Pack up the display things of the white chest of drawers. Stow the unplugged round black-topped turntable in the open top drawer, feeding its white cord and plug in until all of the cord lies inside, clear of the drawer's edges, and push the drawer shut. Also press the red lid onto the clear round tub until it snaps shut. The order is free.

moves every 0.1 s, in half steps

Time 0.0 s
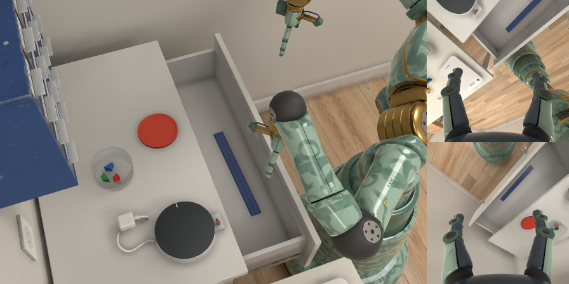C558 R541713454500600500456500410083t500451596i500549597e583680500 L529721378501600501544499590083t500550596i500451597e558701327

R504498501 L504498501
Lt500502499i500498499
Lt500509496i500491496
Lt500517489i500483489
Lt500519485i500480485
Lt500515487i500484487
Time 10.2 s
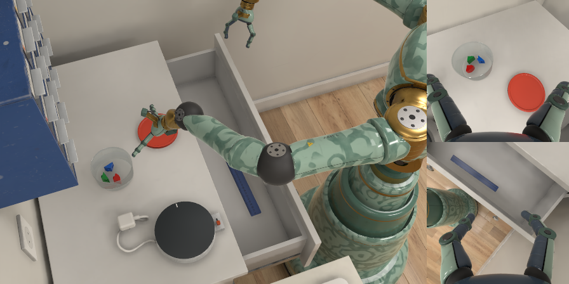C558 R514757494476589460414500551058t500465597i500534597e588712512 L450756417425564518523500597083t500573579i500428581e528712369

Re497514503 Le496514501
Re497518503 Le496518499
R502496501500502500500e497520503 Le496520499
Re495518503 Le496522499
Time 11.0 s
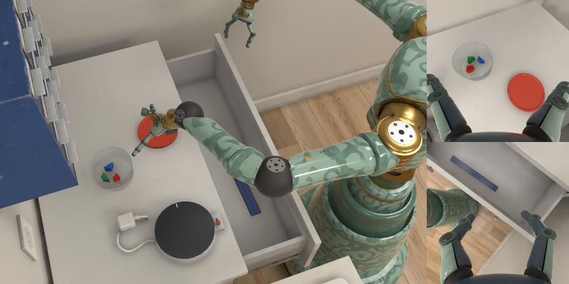C558 R514756495476589461415500552058t500465597i500534597e588720515 L450756417425564518523500597083t500573579i500428581e527720365

Re493524502 Le496526501
Re493524502 L503496499e496528501
Re493526502 Le495530503
Re491528501 Le495530503
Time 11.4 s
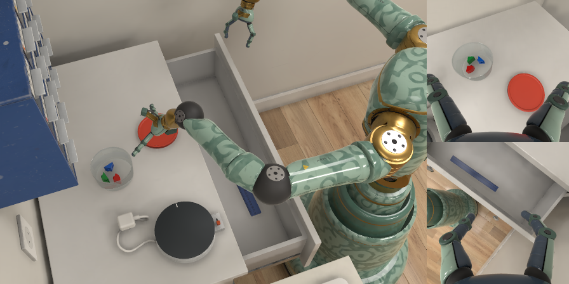C558 R514756495476589461415500552058t500465597i500534597e588725516 L450755417425564518523499597083t500573579i500428581e527726364

Re492528499 Le492532504
R504498499e492526499 Le493532502
Re492524499 Le494528504
Re490522499 Le494524506
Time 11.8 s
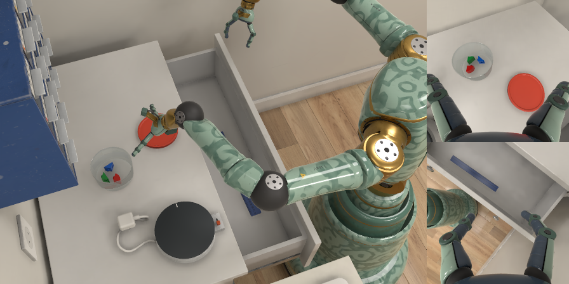C558 R514756495476589461415500552058t500465597i500534597e587730517 L450755417425564518523499597083t500573579i500428581e526732364

Re491520497 Le496520507
R503500499e491520497 L504500499e496520507
Re489522496 Le493526508
Re489526496 Le492532510
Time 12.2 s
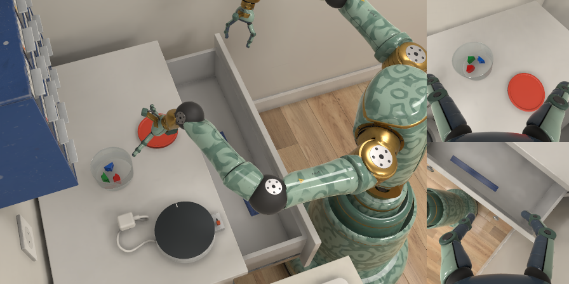C558 R514756494476589461415500552058t500465597i500534597e586734517 L450756417425564518523499597083t500573579i500428581e525737364

Re489522496 L502498501e492526510
R503498499e491516497 Le495518509
Re491514497 L502498501499500502500e495514509
R502502501e491514497 Le495514509
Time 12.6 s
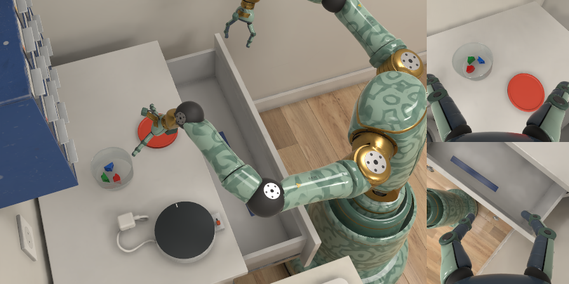C558 R514756494476589461415500552058t500465597i500534597e585738517 L450755417425564518523500597083t500573579i500428581e525741364

R502502501e493510496 Le495512509
Re497506497 L504500499
hold
hold
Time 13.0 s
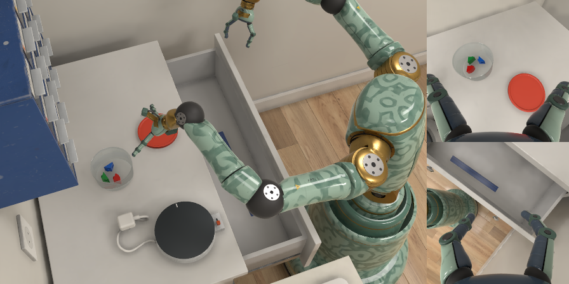C558 R514756494476589461415500552058t500465597i500534597e585739516 L450755417425563518523500597083t500573579i500428581e525743364

hold
hold
hold
E499498
L502498501 E490482
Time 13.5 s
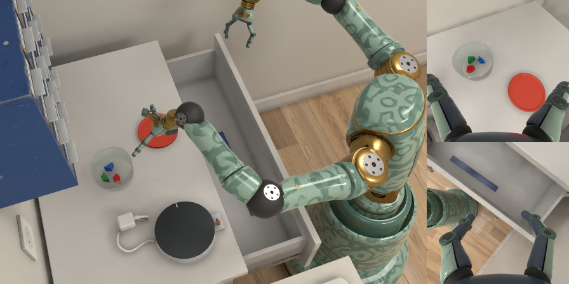C558 R514756494476589461415500552058t500465597i500534597e585739516 L450756417425563518523500597083t500573579i500428581e525743364

E476458
E463436
E461433
E472451
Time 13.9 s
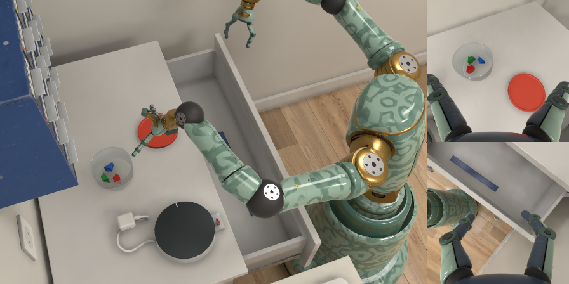C558 R514756494476589461415500552058t500465597i500534597e585739516 L450756417425563518523500597083t500573579i500428581e524743364

hold
hold
hold
hold
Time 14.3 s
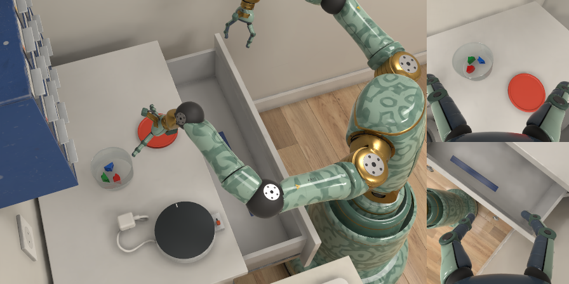C558 R514756494476589461415500552058t500465597i500534597e585739516 L450756417425563518523500597083t500573579i500428581e524743364

hold
hold
L510510514500502500500t500498502i500503503
L520524529500504500500t500495504i500504503
L530538545498508500500t500495504
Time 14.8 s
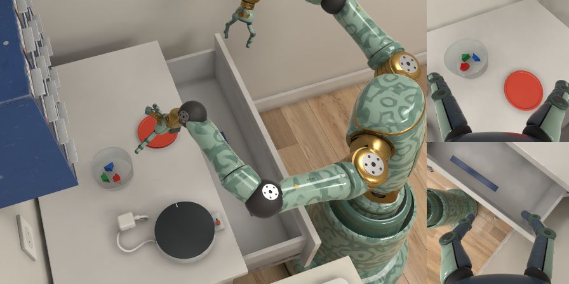C558 R514756494476589461415500552058t500465597i500534597e585739516 L451758420425564519524500597083t500571581i500431584e524744365

L536548558500510500500t500496503
L537554564500512500500t500498502
L537552562500510500500
L533542549500508500500t500497503
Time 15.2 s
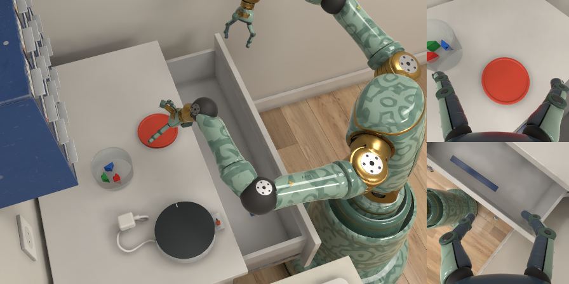C558 R514757495476589461415500552058t500465597i500534597e585739516 L460771435427564525532500595083t500567584i500434587e522747368

L523528534500506500500t500487509i500512508
L514514518500504500500t500500499i500497497
Lt500504497
Lt500507495i500491492
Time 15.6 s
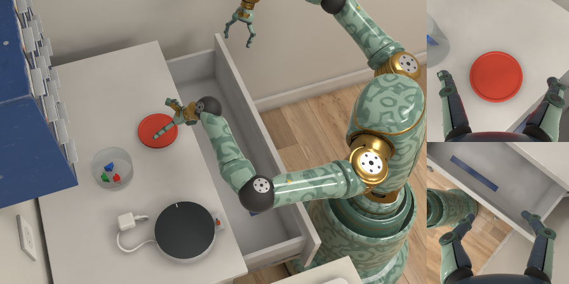C558 R514756494476589461415500552058t500465597i500534597e585739516 L462774438428564527535500594083t500566586i500436589e521749370

hold
hold
L502498500i500495495
Lt500488508i500512508
Lt500474512i500534514
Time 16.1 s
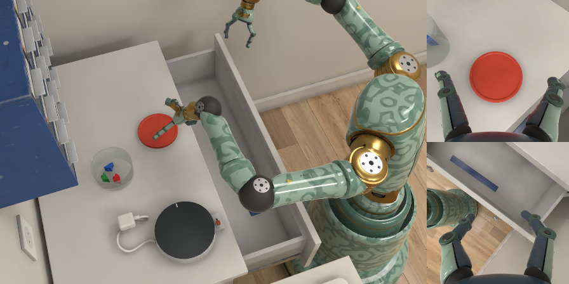C558 R514757495476589461415500552058t500465597i500534597e585739516 L462774438428564527535500594083t500561589i500440592e521749370

Lt500463512i500551512
L502500500t500510494i500489491
L498508502t500514495i500480491
L492520503t500524488i500467485
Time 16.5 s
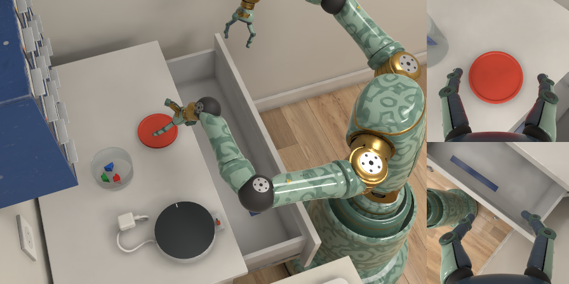C558 R514756495476589461415500552058t500465597i500534597e585739516 L461775439428564527535500594083t500557592i500447594e521749371

L485534506t500510493i500484490
L483544508
L487542506
L492534503
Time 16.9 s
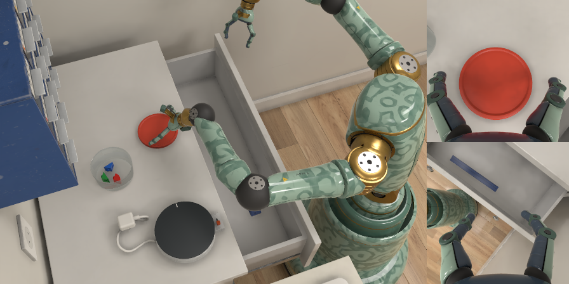C558 R514757495476589461415500552058t500465597i500534597e585739516 L457784440428564526535500594083t500566586i500436587e520753373

L498528502
L500524502
L502518500
L502510500
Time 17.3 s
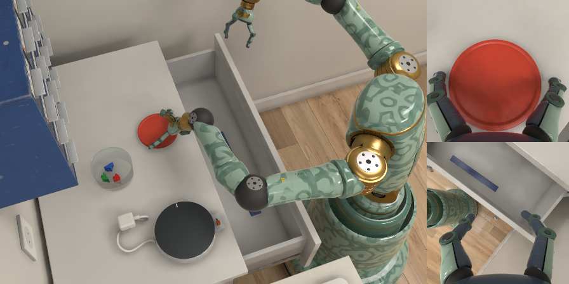C558 R514757495476589461415500552058t500465597i500534597e585739516 L457789440428564527535500594083t500566586i500436587e520755374

L502504498
hold
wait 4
L500500498
hold
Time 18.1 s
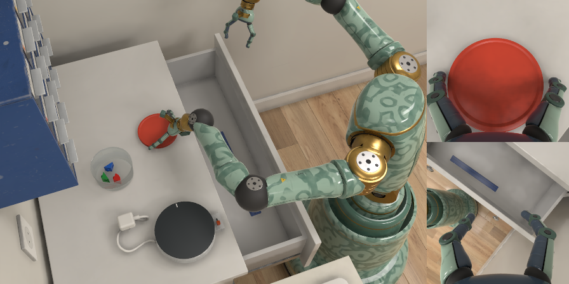C558 R514757495476589461415500552058t500465597i500534597e585739516 L457790440428564526535500594083t500566586i500436587e520756374

hold
hold
Lt500495504i500505504
hold
hold
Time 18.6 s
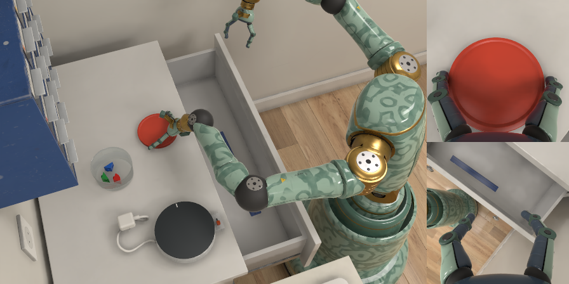C558 R514756495476589461415500552058t500465597i500534597e585739516 L457790440428564526535500594083t500563588i500438589e520756374

Lt500499501i500503502
L502498500t500496502i500508504
hold
Lt500494503i500508504
Lt500494504
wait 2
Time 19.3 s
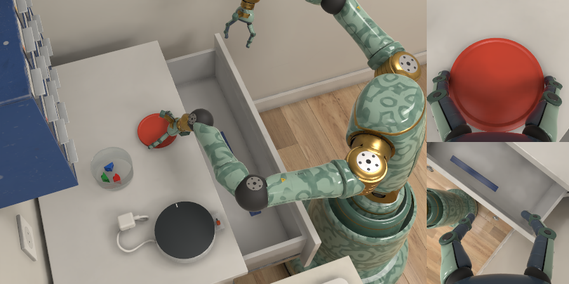C558 R514757495476589461415500552058t500465597i500534597e585739516 L457790440428564527535500594083t500562589i500439589e520756374

L502490498
L501480496
L494458487502496502500
L487440478501492504500t500495502i500508504
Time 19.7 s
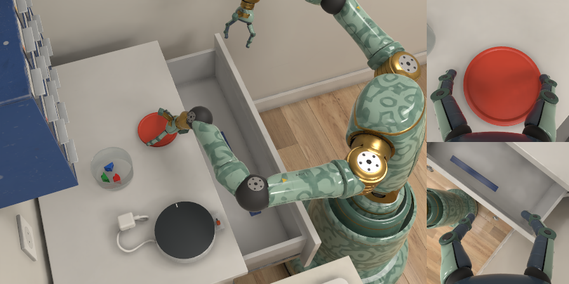C558 R514757495476589461415500552058t500465597i500534597e585739516 L455784438427563526533500594083t500557592i500446593e520754373

L482432471501490506500t500495503i500507504
L481434467503490508500t500497502i500500501
L487458478501492506500t500498502i500510502
L497484492t500497502i500509502
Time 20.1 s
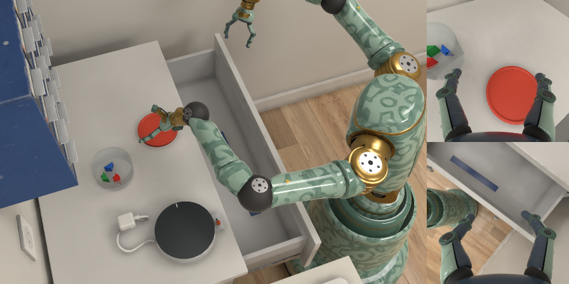C558 R514756494476589461415500552058t500465597i500534597e585739516 L452773433423560522527500596083t500553594i500450595e521750371

L502496500500500500500t500496502
Lt500495501i500506500
Lt500495501i500505500
Lt500494500i500505500
Lt500495500i500505500
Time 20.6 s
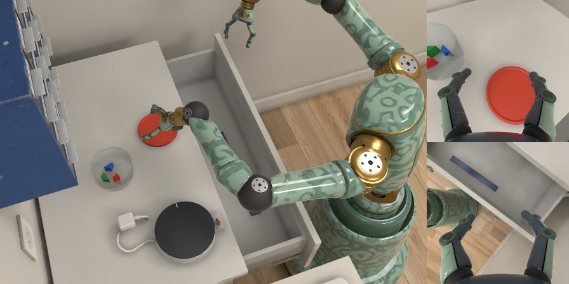C558 R514757494476589461415500552058t500465597i500534597e585739516 L452773433423560521527500596071t500544596i500462597e521750371

Lt500495500i500505500
Lt500496500i500505500
Lt500496500i500505500
Lt500496500i500505500
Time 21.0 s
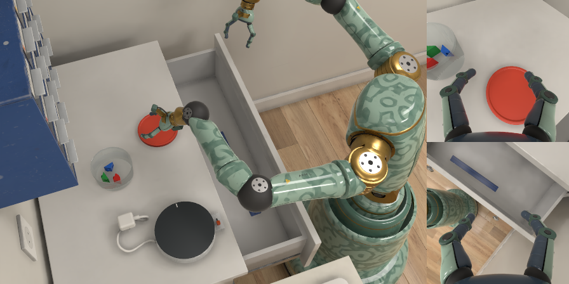C558 R514757494476589461415500552058t500465597i500534597e585739516 L452773433423560522527500596061t500540596i500467597e521750371

Lt500496500i500505500
Lt500496500i500505500
Lt500496500i500505500
Lt500496500i500505500
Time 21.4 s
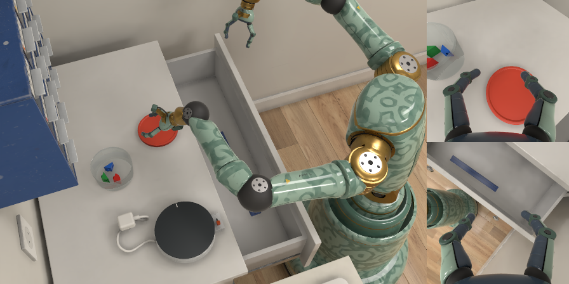C558 R514757495476589461415500552058t500465597i500534597e585739516 L452773433423560522527500596050t500535596i500473597e521750371

Lt500496500i500505500
Lt500496500i500505500
Lt500496500i500505500
Lt500496500i500505500
